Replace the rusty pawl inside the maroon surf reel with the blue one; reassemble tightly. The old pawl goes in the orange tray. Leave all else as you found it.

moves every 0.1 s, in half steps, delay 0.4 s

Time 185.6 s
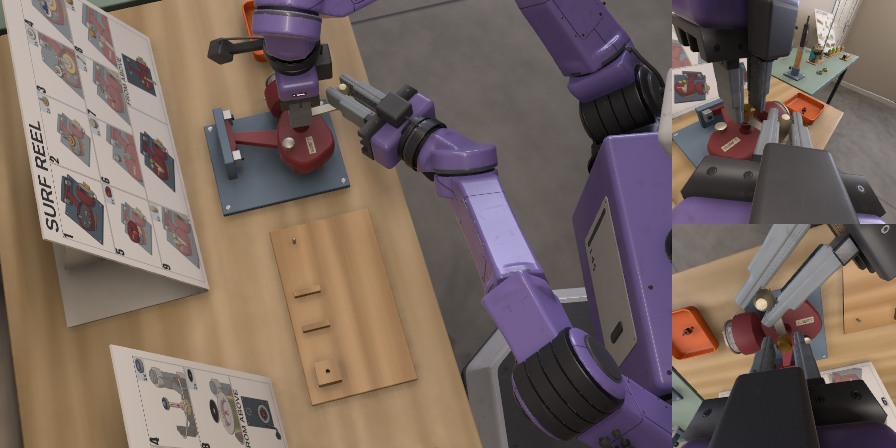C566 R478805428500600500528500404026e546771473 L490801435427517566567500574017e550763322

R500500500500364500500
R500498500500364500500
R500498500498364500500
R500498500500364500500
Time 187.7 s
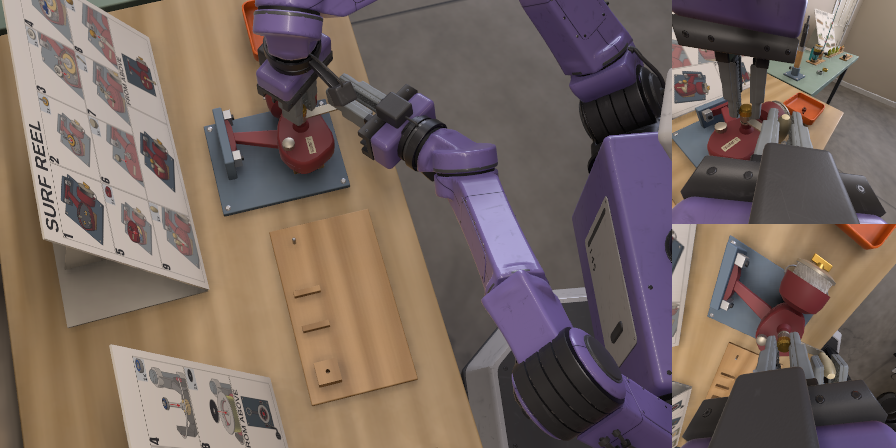C566 R478805428500600500562500579017e547769472 L490801435427517566567500574017e550763322

R500500500500636500500
R500500500500634500500
R500500500500636500500
R500500500500636500500
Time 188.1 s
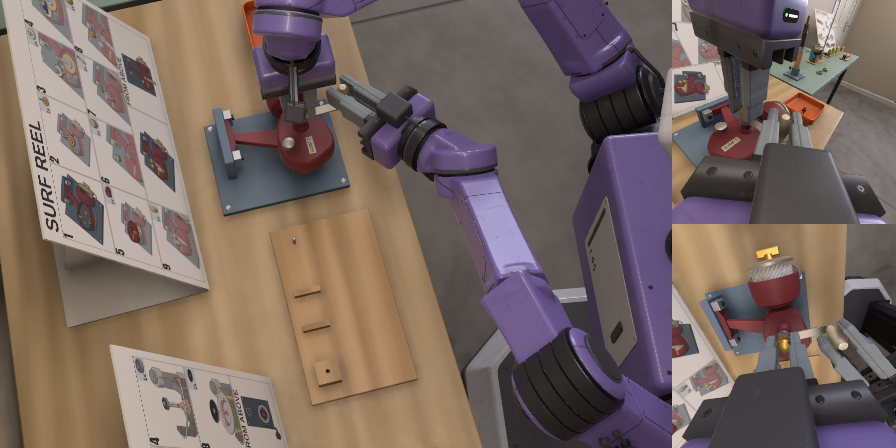C566 R478805428500600500600500503017e547769472 L490801435427517566567500574017e550763322

R500500500500636500500e494510504
R500500500502634500500
R500500500502634500500
R500500500500636500500
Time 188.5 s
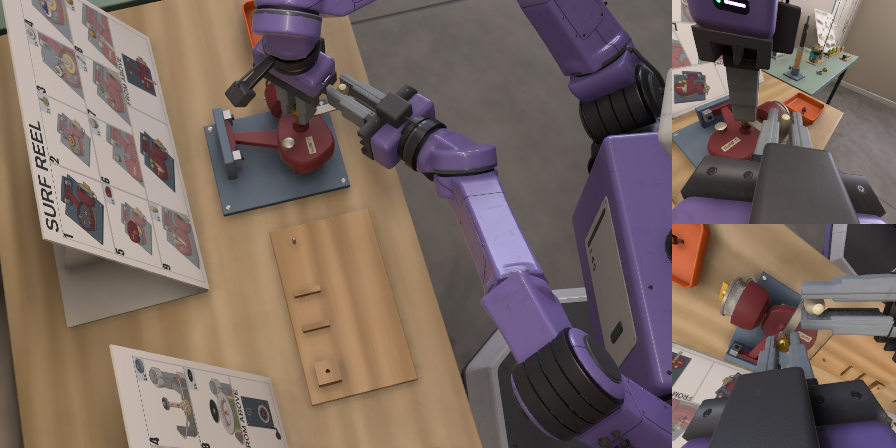C566 R478805428500600500569500428017e546770473 L490801435427517566567500574017e550763322

R500500500500636500500
R500500500500636500500
R500500500502636500500
R502500500502636500500
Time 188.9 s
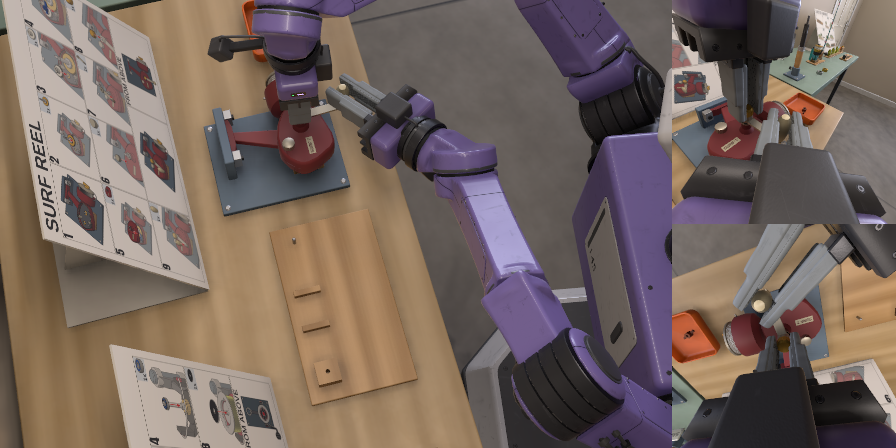C566 R478805428500600500494500400017e545772473 L490801435427517566567500574017e550763322

R502500500500636500500
R502500500500634500500
R500500500500634498500
R500500500500636498500
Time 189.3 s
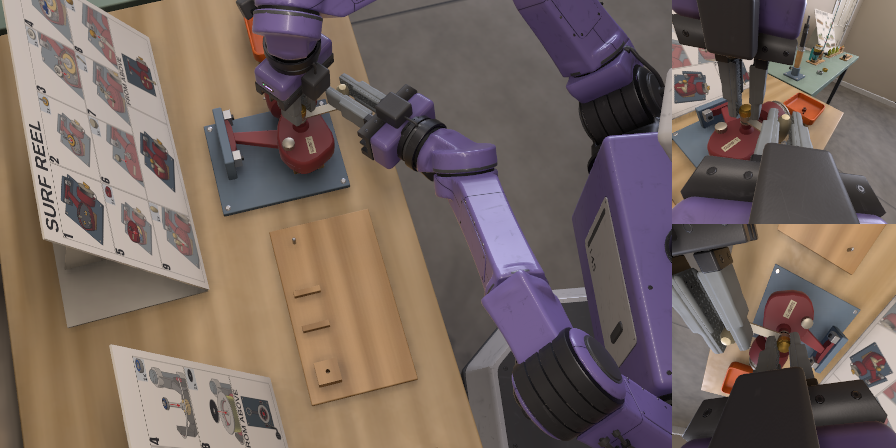C566 R478805428500600500422500438017e545772474 L490801435427517566567500574017e550763322

R500500500500636498500
R502500500500636500500
R502500500500634500500
R502500500500628500500
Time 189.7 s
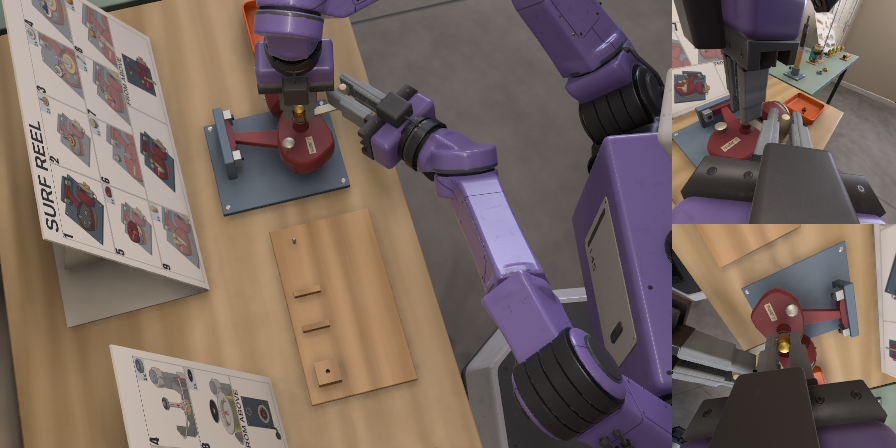C566 R478805428500600500401500516017e544773474 L490801435427517566567500574017e550763322

R500500500500590500500
hold
hold
hold
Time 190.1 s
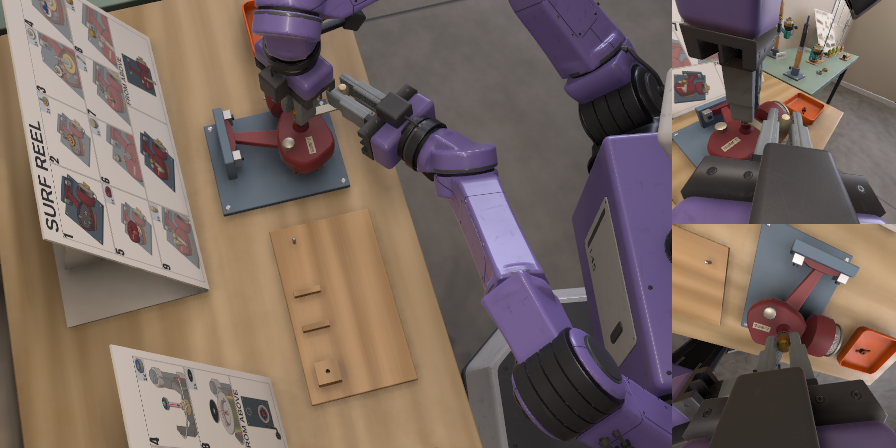C566 R478805428500600500445500584017e543775475 L490801435427517566567500574017e550763322

R500500500500500500500
R500500500500500500514
R500500500500500500509
R502500500500492500500
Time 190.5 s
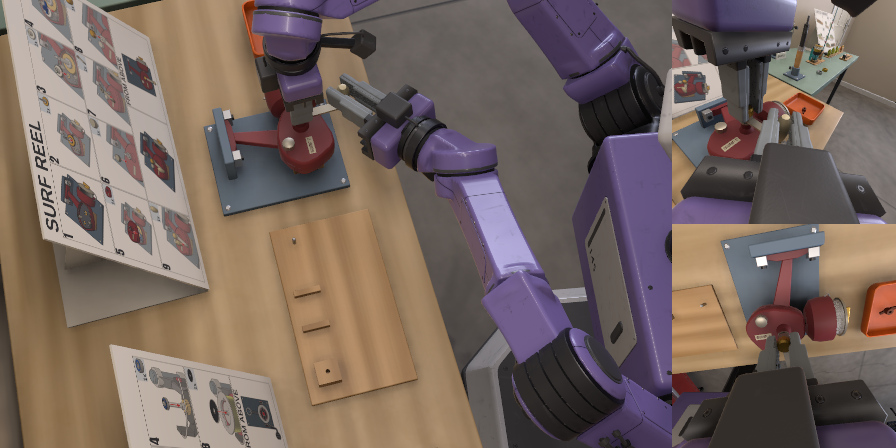C566 R478805428500600500472500596017e543775475 L490801435427517566567500574017e550763322

R502500500500454500500
R500498500500410500500
R500498500500378500500
R500498500500368500500
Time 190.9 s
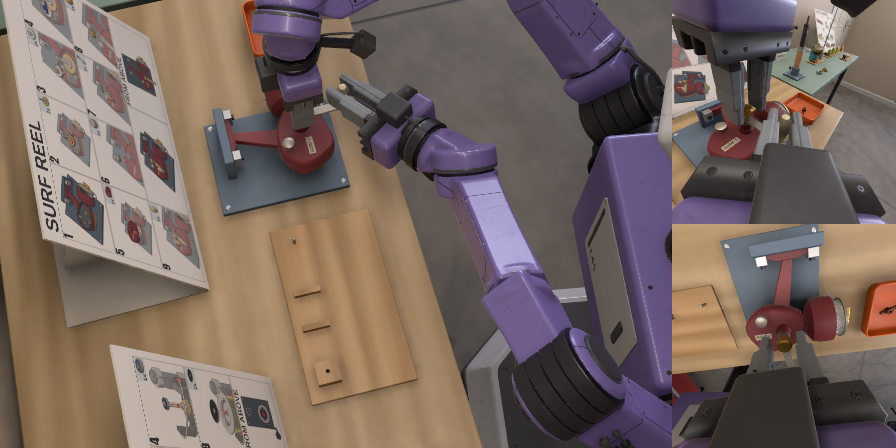C566 R478805428500600500472500596026e543775475 L490801435427517566567500574017e550763322

R500500498500366500500
R500500498500364500500
R500500500500364500500
R500500500500364500500
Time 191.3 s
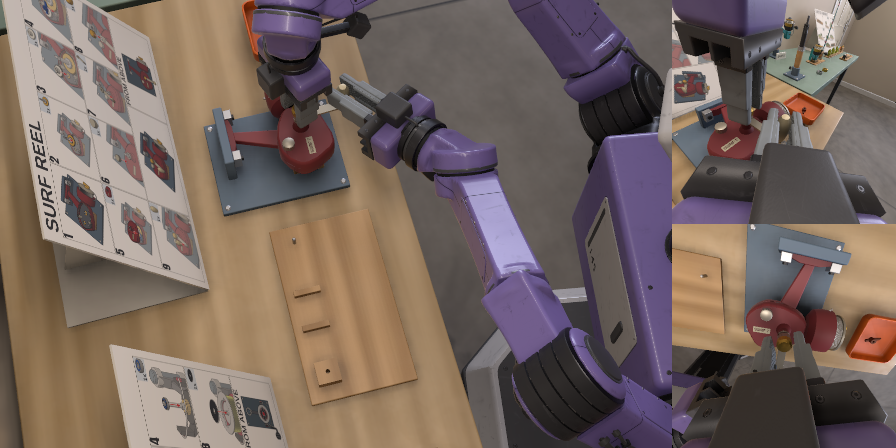C566 R478805428500600500434500575026e544774474 L490801435427517566567500574017e550763322

R500500500500366502500
R500500500500364502500
R502498500500364500500
R500498500500364500500
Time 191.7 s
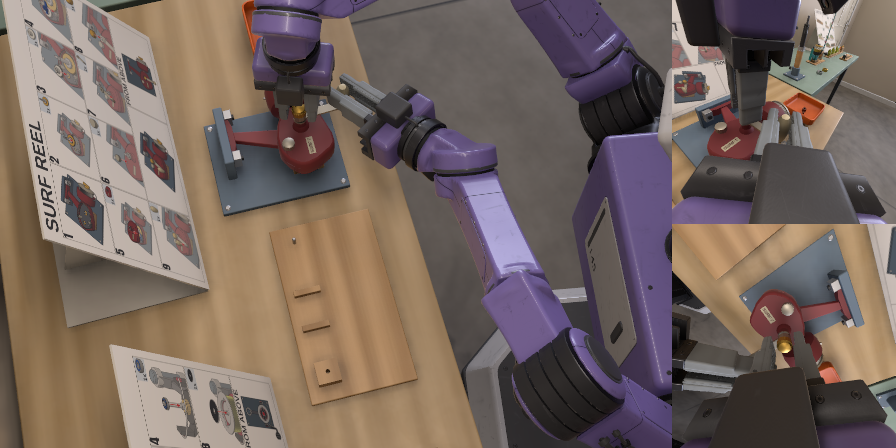C566 R478805428500600500400500491026e545773474 L490801435427517566567500574017e550763322

R500500500500366500500
R500500500500366500500
R500500500500364500500
R500500500500364500500
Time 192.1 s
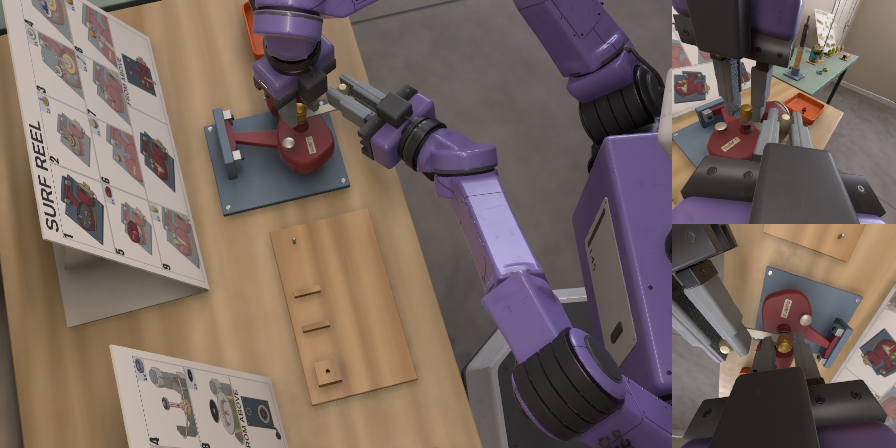C566 R478805428500600500432500427026e545772474 L490801435427517566567500574017e550763322

R500500498500364500500
R502498498500366500500
R500498500500366500500
R500500500498364500500
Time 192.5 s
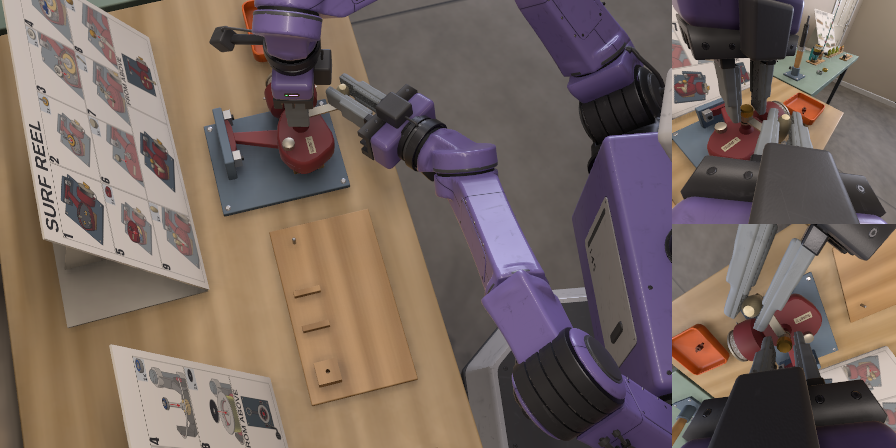C566 R478805428500600500518500402026e546771473 L490801435427517566567500574017e550763322

R500500500498364500500
R500500500500364500500
R500500500500366500500
R500500500500366500500
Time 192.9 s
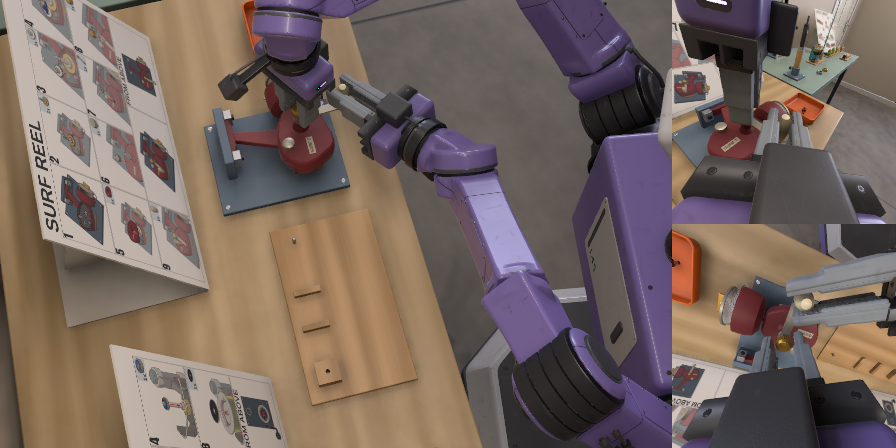C566 R478805428500600500585500447026e546770472 L490801435427517566567500574017e550763322

R500500500500364500500
R500498500500372500500
R502498500500410500500
hold
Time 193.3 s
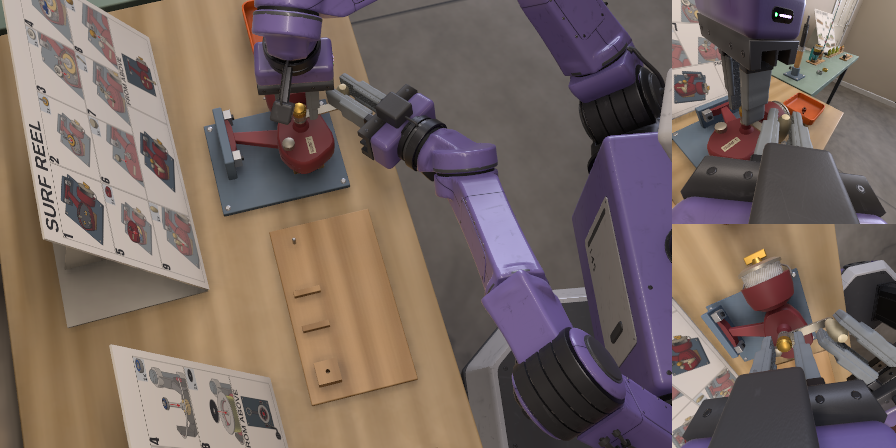C566 R478805428500600500596500527026e547769472 L490801435427517566567500574017e550763322

hold
R500500500500498500500
hold
R500500500500500500474
